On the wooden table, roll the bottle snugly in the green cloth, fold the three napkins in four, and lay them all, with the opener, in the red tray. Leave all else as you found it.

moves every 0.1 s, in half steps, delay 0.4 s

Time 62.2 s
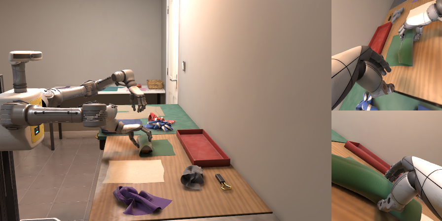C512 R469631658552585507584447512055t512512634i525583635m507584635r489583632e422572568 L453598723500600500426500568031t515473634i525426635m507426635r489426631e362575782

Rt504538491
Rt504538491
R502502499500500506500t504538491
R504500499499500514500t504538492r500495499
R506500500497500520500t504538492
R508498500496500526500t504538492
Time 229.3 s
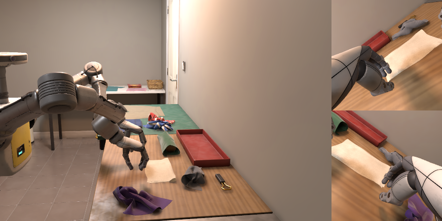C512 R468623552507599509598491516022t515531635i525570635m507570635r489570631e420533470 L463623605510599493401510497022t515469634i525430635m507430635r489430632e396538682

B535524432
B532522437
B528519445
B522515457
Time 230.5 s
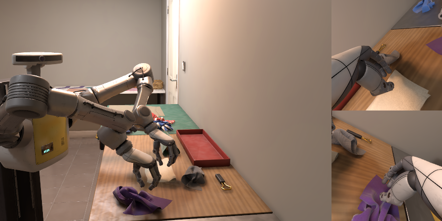C512 R482623512510599505597491477022t515531635i525570635m507570635r489570631e405533454 L498623563506599490407509535022t515469634i525430635m507430635r489430632e467538659

hold
L497498505500508500500t500502500i500499500m500498500r500498500
L495498511502516500500t499505500i500495500m500495500r500495500
L492500516502520500500t499508500i500492500m500492500r500492500
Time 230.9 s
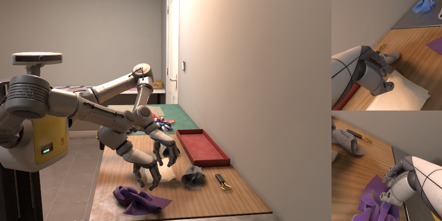C512 R483624512510599505597492477022t515531635i525570635m507570635r489570631e406533454 L499624563506599490407509535022t515469634i525430635m507430635r489430632e467538659

L491498518502524499500
L491498520504530499500
L490500522504532501500
L490500524502534500500
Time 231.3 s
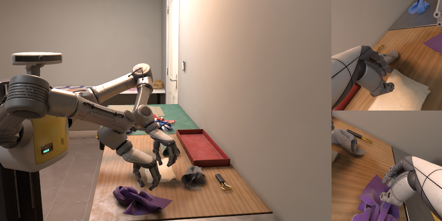C512 R483623512510599505597492477022t515531635i525570635m507570635r489570631e406533454 L498624565505599491410509543029t515472634i525427635m507427635r489426632e466538661

L490498524502536500500e479486526
L490498524504534501500e482480516
L490500522504532501500e483480510
L490502522504530501500e486480505
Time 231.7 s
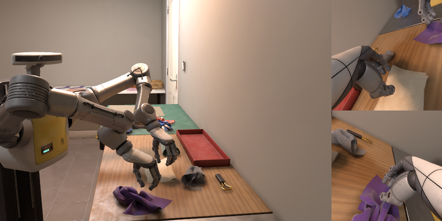C512 R483623512510599505597492477022t515531635i525570635m507570635r489570631e406533454 L496624569504600492422508562038t514477634i525422635m507422635r489421632e463538669

L491502520504530501500e489480503
L491502518504528501500e492482500
L491502518504526499500e491482494
L492502516504524499500e493476488
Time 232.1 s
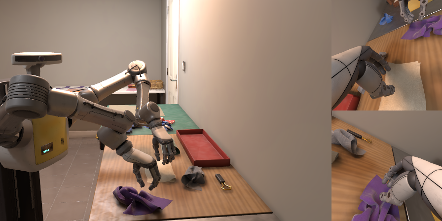C512 R483623512510599505597492477022t515531635i525570635m507570635r489570631e406533454 L495624574502600494441506580038t514477634i525422635m507422635r489421632e459535674

L492502515504522501500e495470480
L491504512504520501500e496462468
L493504513502520499500e494446449
L499504512502516499500e496452450
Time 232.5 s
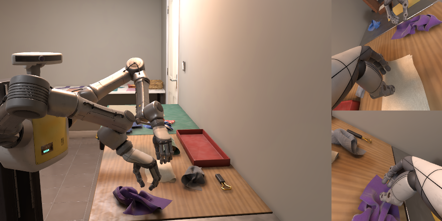C512 R483624512510599505597492477022t515531635i525570635m507570635r489570631e406533454 L493625579501600497459504591038t514477634i525422635m507422635r489421632e456531675

L496504509504514499500e501478469
L490508508504514501500e508512500
L488508507502514500500e512538528
L492508508502510500500e512546534
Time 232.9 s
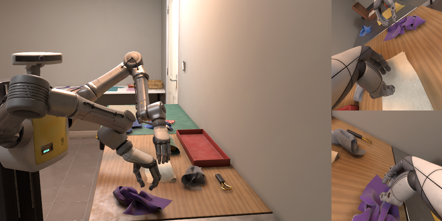C512 R483623512510599505597492477022t515531635i525570635m507570635r489570631e406533454 L492626582501600498474502596038t514477634i525422635m507422635r489421632e454523670

L494508507502508500500
L495508505500506500500
L497508503500504500500
L498508501
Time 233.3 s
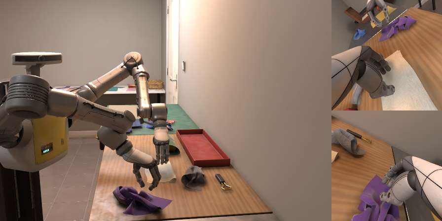C512 R483623512510599505597492477022t515531635i525570635m507570635r489570631e406533454 L491628584500600499483501599038t514477634i525422635m507422635r489421632e454524670

L496510499500502500500
L496518499e513518497
L498526500e516530500
L498528500e516530500
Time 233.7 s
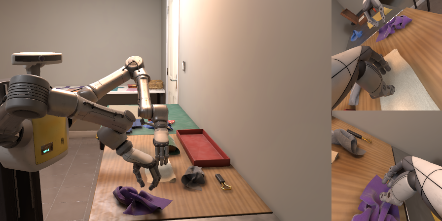C512 R483623512510599505597492477022t515531635i525570635m507570635r489570631e406533454 L491630585500600500487500599038t514477634i525422635m507422635r489421632e455529674

L498524500e513524497
L496514499e509514496
Le505508497
hold
